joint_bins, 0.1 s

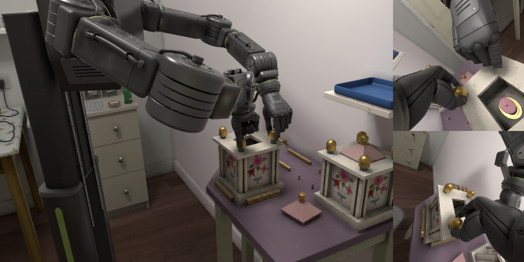R joints 70 44 -97 119 66 -43 2, 394 -40 178, -1 -2 -100, 24 97 -2, 8, tips 11 25 104, 14 55 105, 5 36 59, -8 33 53, -18 33 48. L joints 73 33 -97 99 72 -41 1, 486 9 176, -1 2 -100, -37 93 2, 8, tips 13 -26 104, 13 -56 105, 5 -37 61, -9 -33 54, -18 -33 49. Torso joints 850. Base. Camera 352 -877 555, -8 92 -37, 100 6 -6

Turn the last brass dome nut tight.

116 123 136 136 97 99 175 0 127 123 131 127 134 132 128 128 128 128 128 128 128 128 128 124 119 137 109 156 104 69 0 127 134 131 126 121 132 128 128 128 128 128 128 128 128 129 128 128 128 128
